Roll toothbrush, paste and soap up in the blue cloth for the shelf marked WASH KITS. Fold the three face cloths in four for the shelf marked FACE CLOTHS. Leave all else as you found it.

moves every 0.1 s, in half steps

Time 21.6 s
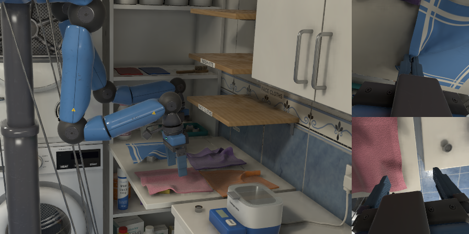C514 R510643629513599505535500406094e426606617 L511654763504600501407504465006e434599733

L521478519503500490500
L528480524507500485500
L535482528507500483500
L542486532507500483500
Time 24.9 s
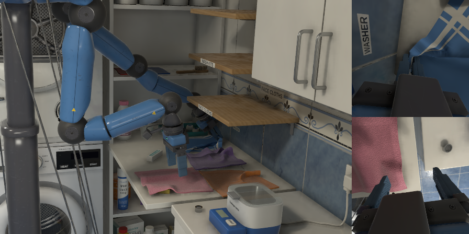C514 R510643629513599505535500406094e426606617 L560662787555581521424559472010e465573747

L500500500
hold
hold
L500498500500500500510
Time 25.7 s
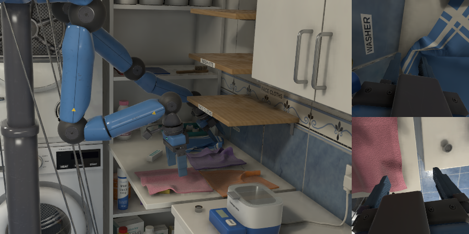C514 R510643629513599505535500406094e426606617 L560660786555581521424559472040e462576746

hold
L500498500
hold
hold
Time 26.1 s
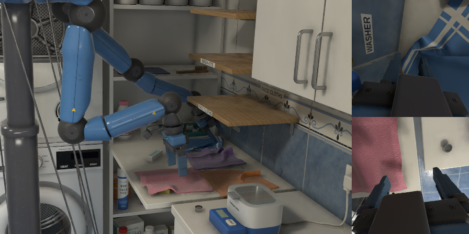C514 R510643629513599505535500406094e426606617 L560660786555581521424559472040e461577746

R498500506500498500500 L492490500497500501500
R496500513 L484476499497500503504
R491500522500496500500 L471460497498500508500
R489498528497492501496 L462450494497498510500
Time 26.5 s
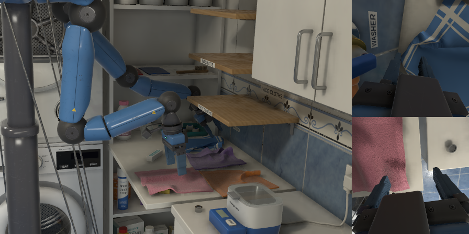C514 R509643633513599505538500407094e426606617 L555654786552583519422555470041e455584744

R487500534497490501500 L458458493493492508500
R489500536499490502494 L460472494490484505500
R488500538499490502500 L464482495486478504500
R490500539499492502500 L466486494486476504500
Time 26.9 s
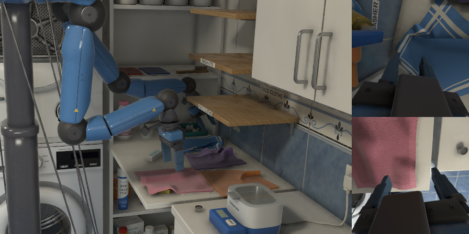C514 R506643641511599504545499411088e426606615 L546647785546587519425549456044e447590741

R488502538499492502500 L468486494486476504500
R488502538500490500496 L467490492486474504500
R488500538500490500500 L468490494486474504500
R488500538499490502500 L469490492484474503500
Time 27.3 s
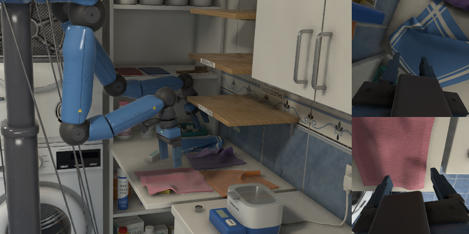C514 R504643648511599504550498413084e428606614 L540645783540590518432542440044e444593740

R488500538499490502500 L473490493484474503500
R488502538497490501496 L475494492486474504500
R490502537497490501500 L475496494486474504500
R490500537499492502500 L475496494486476504500
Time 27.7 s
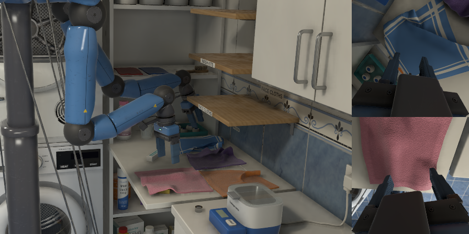C514 R502643657509600503557497418080e431607614 L534644782534593515445533423044e442594739

R490500539499492502500 L477498495486476504500
R490500539499490502495 L478498495486474504500
R488500538499490502500 L480498496487472502500
R488502538499490502500 L482500498489472503500
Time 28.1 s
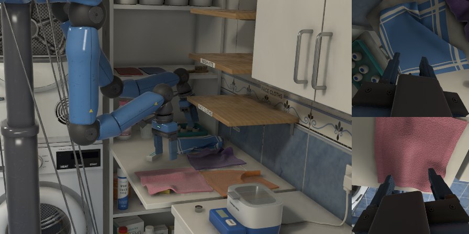C514 R499644666508600503563497422075e435607616 L529643781529595512464522409044e440595739

R490502539500490500500 L482500498491472503500
R490502537500490500496 L482500498493472502500
R490502537499490502500 L482500498493472502500
R490500539499492502500 L484500499493472502500
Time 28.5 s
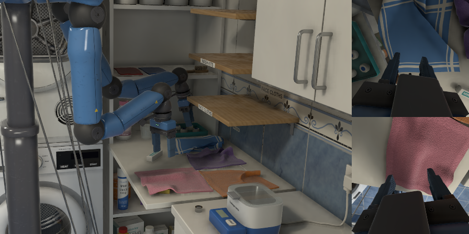C514 R498644674507600503568497427071e438607619 L525643781525596512482517403044e439596739

R490500539497492501500 L485500500493472502500
R490502537497490501500 L485502500493472502500
R490502539499490502500 L485500502493472502500
R489502541501492503496 L483500501493472502500
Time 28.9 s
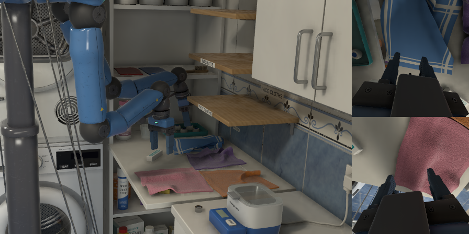C514 R495644683506600502573497432071e442607623 L521643781520597512506511401044e438596739

R491502543499492502500 L485500500493472502500
R490502545499490502495 L485500500493472502500
R489502547499490502500 L487500500493470502500
R489504547500492500500 L487500500493470502500
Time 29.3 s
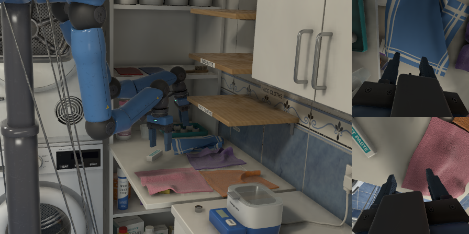C514 R493645693504600501578497437066e445606629 L518643781517598511528506404044e438596739

R489504547500492500500 L487500500493472502500
R489504547499490502500 L485500500493472502500
R489504547499490502497 L487500500493472502500
R489504547501492503500 L487500500491472501500
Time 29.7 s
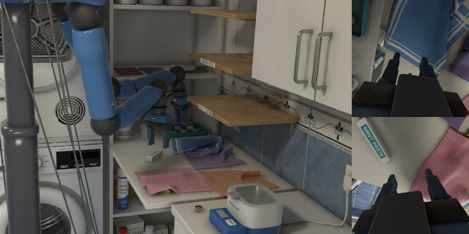C514 R491646704504600501582498443063e448605636 L515643781513599508548501412044e438596739

R489506547501492503500 L487500500491472501500
R492506546499492502500 L488500498493472502500
R492506544500490500500 L490500499493472502500
R493506542500490500497 L490500499493470502500
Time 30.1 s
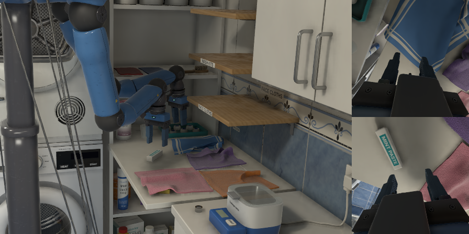C514 R490648714502600501586498449060e451603643 L513644781510599505566497425044e437596740

R492508537499492502500 L490500499493470502500
R493508536499492502500 L490500499493472502500
R494510534499492502500 L489500501495472503500
R494510532499490502497 L489500501497472503500
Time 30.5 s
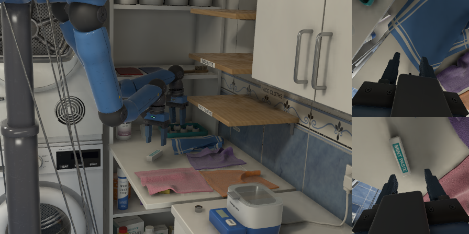C514 R488650721501600500589499454060e453600650 L511644781508600503579496439044e437596740

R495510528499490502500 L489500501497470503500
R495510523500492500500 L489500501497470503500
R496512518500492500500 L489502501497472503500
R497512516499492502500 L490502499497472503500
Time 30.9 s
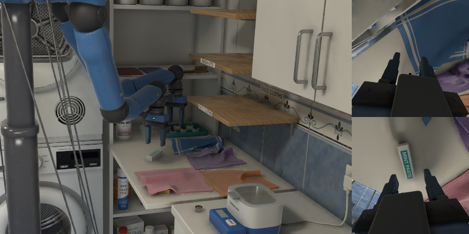C514 R488652726500600500592499460057e454598654 L509644781505600502591496459044e437596741

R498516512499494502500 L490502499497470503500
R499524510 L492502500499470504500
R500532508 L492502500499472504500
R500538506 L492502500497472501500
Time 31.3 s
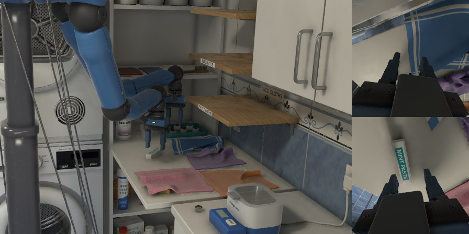C514 R487659729500600499593500462057e455597656 L506644781502600501599499483044e437596741

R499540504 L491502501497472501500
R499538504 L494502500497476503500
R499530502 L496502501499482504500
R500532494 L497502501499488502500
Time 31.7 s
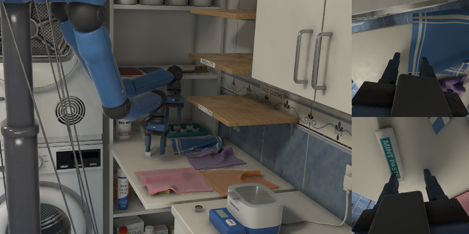C514 R487663730499600501593502462057e456596658 L505645781500600500600500499044e437596741

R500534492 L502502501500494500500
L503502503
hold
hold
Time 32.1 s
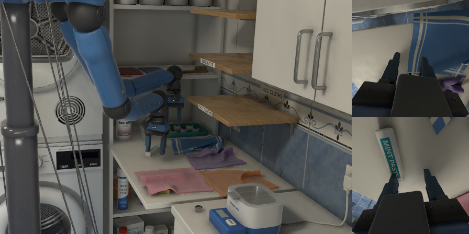C514 R487663730497600502593503462057e456596658 L505645781500600500600500501044e437596741

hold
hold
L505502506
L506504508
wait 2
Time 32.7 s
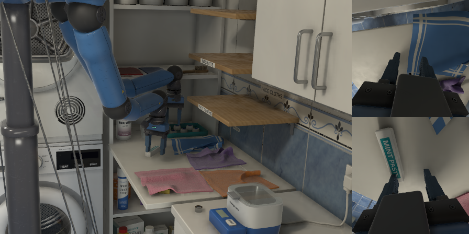C514 R487663730497600502593503462057e456596658 L505645781500600500600500501044e437596741

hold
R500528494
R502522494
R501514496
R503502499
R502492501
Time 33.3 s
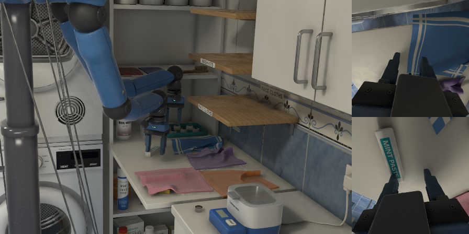C514 R487663730498600500593502462057e456596658 L505645782500600500600500501044e437596741

R503484503
R503482503
R502486501
hold
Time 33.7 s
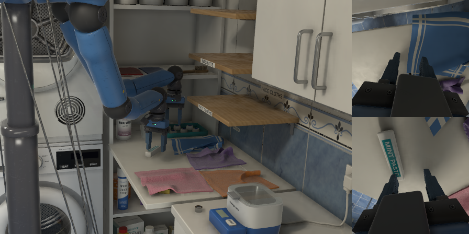C514 R488660731499600499593500462057e456596659 L505645782500600500600500501044e437596741

R500498500
hold
hold
hold
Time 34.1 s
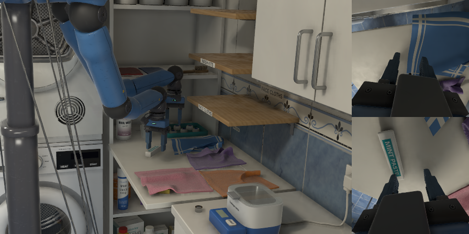C514 R488659731500600499593500462057e456596659 L505645782500600500600500501044e437596741

hold
hold
R499500497
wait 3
R497500503
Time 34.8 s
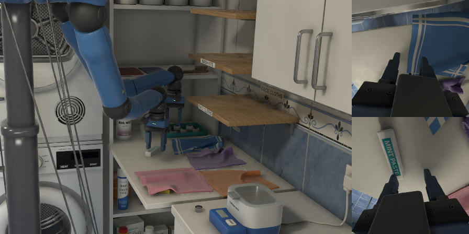C514 R488659731500600499593500462057e456596658 L505645782500600500600500501044e437596741

R491500508
R486500512500502500500
R481500515
R480500517500502500500
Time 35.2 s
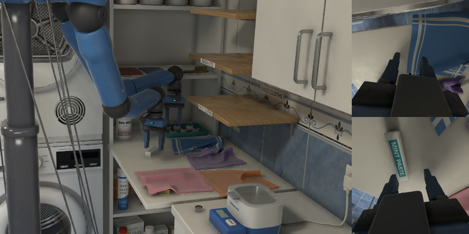C514 R485659733500600499592500461057e455595660 L505645782500600500600500501044e437596741

R480500517
R486498512500502500500
R489498507
R494500505
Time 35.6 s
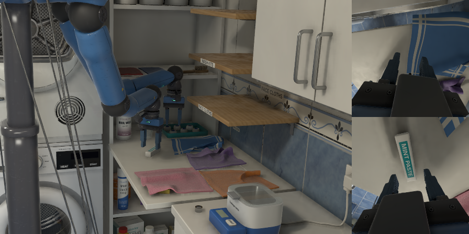C514 R482659736500600499592500460057e454594662 L505645782500600500600500501044e437596741

hold
hold
hold
R501502498500500500497
R501506498500500500497
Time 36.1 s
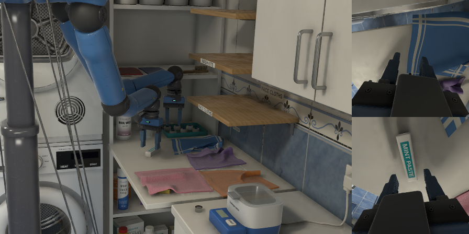C514 R482660736500600499592500460057e454594662 L505645782500600500600500501044e437596741

R498510499
R498510499502500501496
R500510500
R501512498
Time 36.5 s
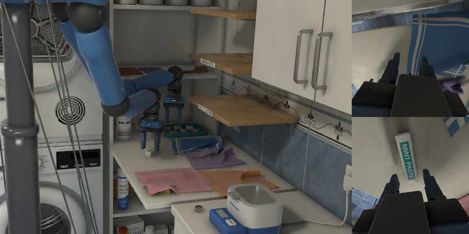C514 R482662736499600500592501460053e454594662 L505645782500600500600500501044e437596741

R500512500
R500512500
R500510500
R499510497501500498497
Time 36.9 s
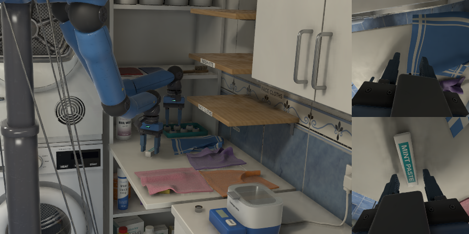C514 R482664736500600500592500460053e454594662 L505645782500600500600500501044e437596741

R499510497
R498510499
R500510500
hold
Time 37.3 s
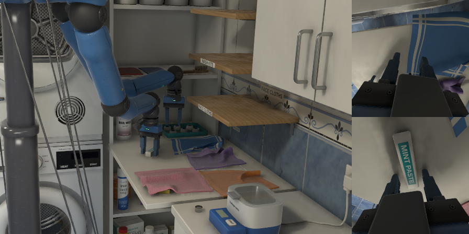C514 R481667736500600500592500460050e454594662 L505645782500600500600500501044e437596741

R500502500
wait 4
R500500500500500500497
R500500500500500500496
hold
hold
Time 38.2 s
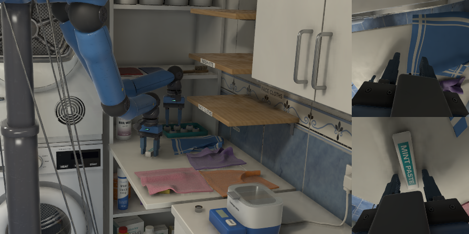C514 R481667736500600500592500460049e454594662 L505645782500600500600500501044e437596741

hold
R500500500500500500497
hold
R500500500500500500497
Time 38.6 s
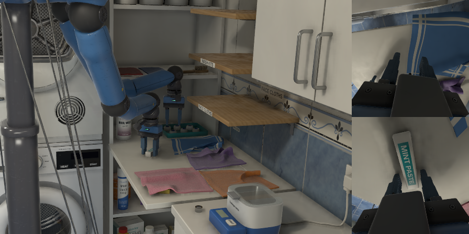C514 R481667736500600500592500460040e454594662 L505645782500600500600500501044e437596741

hold
R500498500500500500497
hold
R500500500500500500497
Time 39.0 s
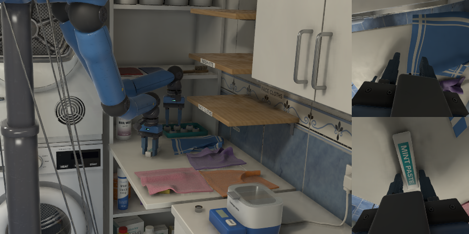C514 R481667736500600500592500460034e454594662 L505645782500600500600500501044e437596741

hold
R500500500500500500497
hold
R500500500500500500497
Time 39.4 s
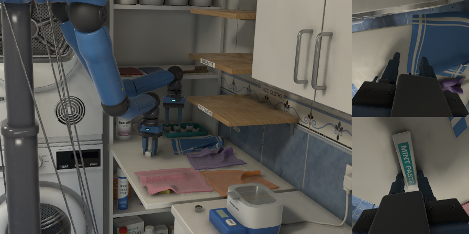C514 R481667736500600500592500460028e454594662 L505645782500600500600500501044e437596741

hold
R500500500500500500497
hold
R500500500500500500497
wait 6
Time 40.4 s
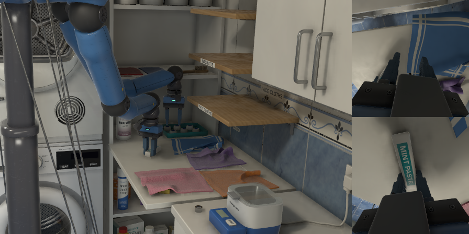C514 R481667736500600500592500460026e454594662 L505645782500600500600500501044e437596741

R499488496500502500500
R501476490500506500500
R505466485500508500500
R505462478500512500500
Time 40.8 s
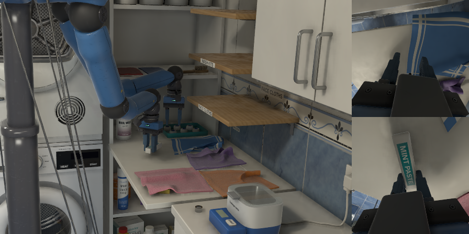C514 R482661733500600500590500456026e453596659 L505645782500600500600500501044e437596741

R506474475500518500500
R507492473500522500500
R507500471500526500500
R508500469499528502500
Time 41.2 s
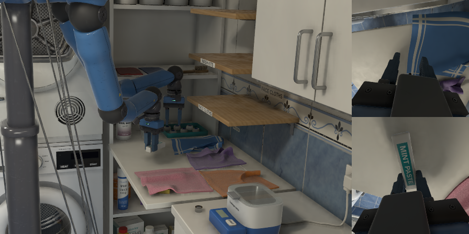C514 R483659728500600501582500443026e452599654 L505645782500600500600500501044e437596741

R508500467499526502500
R508500467500526500500
R508500467500528500500
R508500467498526499500
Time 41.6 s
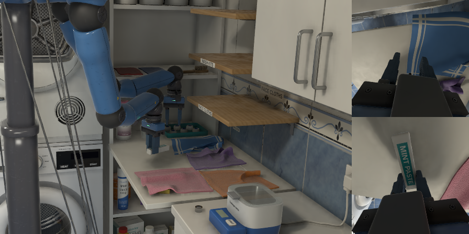C514 R485659720500600500566501425026e451601648 L505645782500600500600500501044e437596741

R509500465498526499500
R509500465500526500500
R507500464500526500500
R508502463500526500500
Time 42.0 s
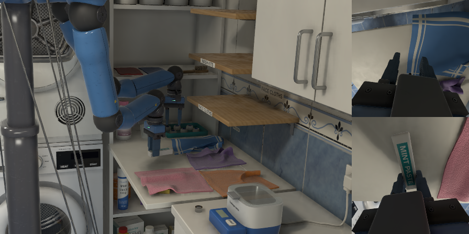C514 R487659712500600500550500413026e450603642 L505645782500600500600500501044e437596741

R510508463500526500500
R506516466500522500500
R504520474500516500500
R504518482500510500500
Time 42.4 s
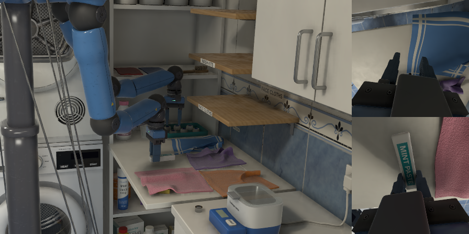C514 R488662705500600500537501407026e448605636 L505645782500600500600500501044e437596741

hold
R501502498
hold
R500500500
hold
R500502500
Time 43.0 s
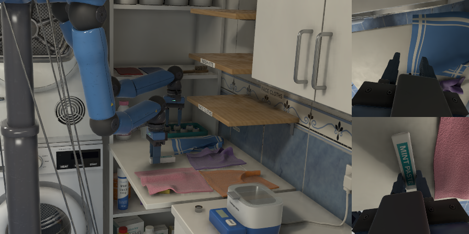C514 R488663705500600500536500407026e448605636 L505645782500600500600500501044e437596741

R500506500500502500500
R500510500
R500514500
R500512500
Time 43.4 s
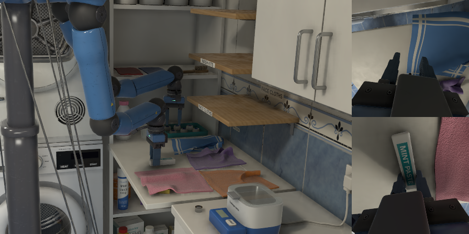C514 R488666705500600500535500406026e448605636 L505645782500600500600500501044e437596741

R500508500
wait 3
R500500500500500500517
hold
hold
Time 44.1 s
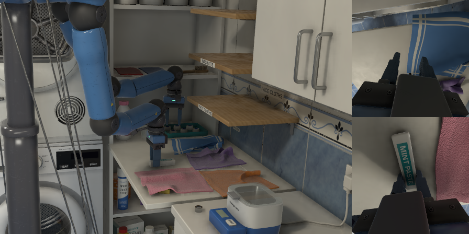C514 R488667705500600500535500406026e448605636 L505645782500600500600500501044e437596741

hold
hold
hold
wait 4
R500492500 L500500500500504500500
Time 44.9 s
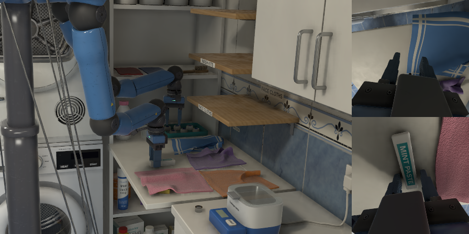C514 R488667705500600500535500406043e448605636 L505645782500600500600500501044e437596741

R500484500 L498500499500508500500
R500474500 L496498499500516500500
R501466503 L496498499500522500500
R503464505 L496498499500524500500
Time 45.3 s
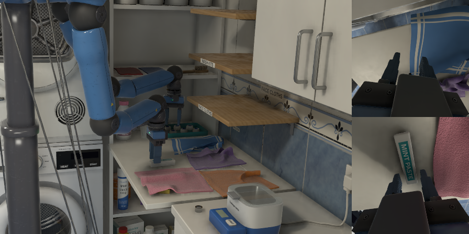C514 R488662705500600500535500406043e448605636 L505645782500600500600500492044e437596741

R504468508 L494500498500526500500
R505476510501502498500 L494500500500528500500
R507486513501504496500 L494498500500528500500
R507490519502504494500 L496498499500528500500
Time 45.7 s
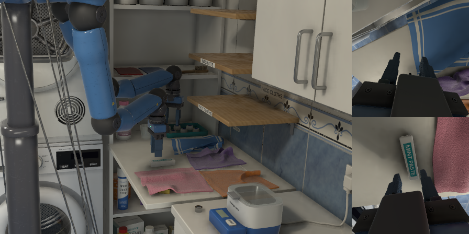C514 R490656707501600501533500406043e449604638 L504645781500600500595500469044e436597741

R509490524500504494500 L496498499500528500500
R511492531500506494500 L496498501500528500500
R514492536502506494500 L496500501500528500500
R515492540502506494500 L496500501498526499500
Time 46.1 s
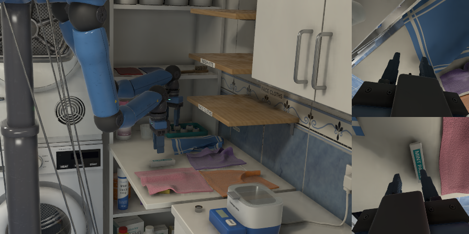C514 R492654713506600501530500405043e451603643 L503644781500600500586500449044e435597741

R516494541502506494500 L497498501498526499500
R516496543502506494500 L497498501500528500500
R516496543502506494500 L497500501500528500500
R516496541502506494500 L497500501500528500500
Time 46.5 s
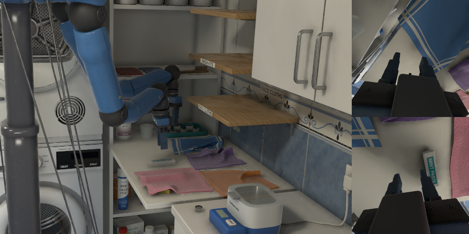C514 R496653723510599502525499403043e454600651 L502644782500600499574499433044e434597741

R517496539502506494500 L499500502500528500500
R516498536504506495500 L499500502500526500500
R517500533504504495500 L499498502500526500500
R518502531501504496500 L499498502500528500500
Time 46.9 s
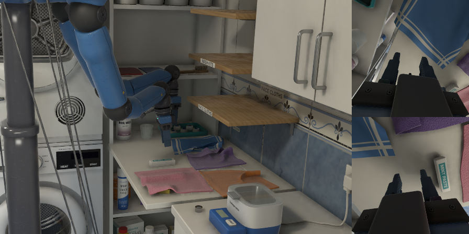C514 R499653730514599503521500402043e457596657 L502644782500600499560499420044e435597741

R518504531501504496500 L499500502500528500500
R519506533501504496500 L497500501500528500500
R519508531501504496500 L499500504500528500500
R518508529501504496500 L499500504500528500500
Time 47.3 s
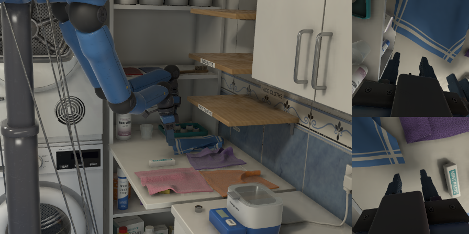C514 R504654738517599503518500402043e460592664 L502644783500600499539499408044e435597741

R518510529501502496500 L499500502500526500500
R518512529501502496500 L497500501500524500500
R517512524501504496500 L499500504500524500500
R515508519 L499500502500518500500
